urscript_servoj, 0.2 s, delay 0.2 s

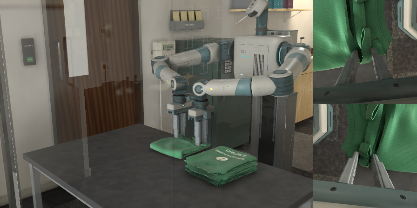R joints 81 22 -93 90 82 -83 -21, 631 -72 35, 0 0 -100, 100 0 0, 32. L joints 80 22 -91 89 81 -85 -23, 638 75 34, 0 0 -100, -100 0 0, 32. Torso joints 667. Base. Camera 1861 1145 610, -64 -73 -23, -75 67 -2
servoj([1.4211, 0.3868, -1.6287, 1.5746, 1.4259, -1.4568, -0.3729]) # right
rq_move(191) # right
servoj([1.3962, 0.3867, -1.5906, 1.5479, 1.4074, -1.4812, -0.4005]) # left
rq_move(191) # left
set_torso([0.667])
set_base([0.000, 0.000, 0.0000])

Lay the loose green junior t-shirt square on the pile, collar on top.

servoj([1.4200, 0.3884, -1.6279, 1.5802, 1.4269, -1.4582, -0.3650]) # right
rq_move(230) # right
servoj([1.4104, 0.3858, -1.6134, 1.5574, 1.4176, -1.4692, -0.3876]) # left
rq_move(231) # left
